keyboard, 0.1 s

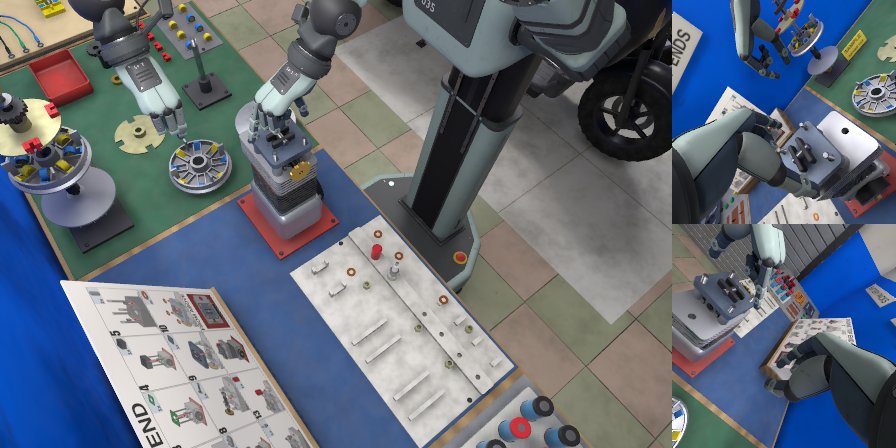R -228 585 491, 0 100 1, 60 0 -80, 11, tips 13 23 105, 13 56 106, 5 37 63, -8 33 56. L -70 601 512, 0 100 -1, 81 1 59, 61, tips 13 11 103, 13 -89 104, 5 -37 62, -8 -33 56. Base. Camera 880, 3 88 48, 100 -4 0

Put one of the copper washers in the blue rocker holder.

R> x1 L> d8 r3 s7 e3 x12 thumb 0 -3 -3 index 0 3 1
